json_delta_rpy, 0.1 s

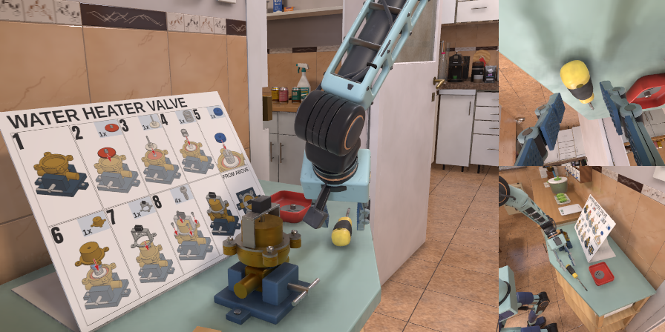R 419 6 888, 11 -70 -70, 99 16 0, 50. Base. Camera 239 718 1157, 44 -87 -23, -90 -44 -3

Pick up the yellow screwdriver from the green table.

{"arm": {"position": {"x": 0.4, "y": -1.0, "z": -6.3}}}
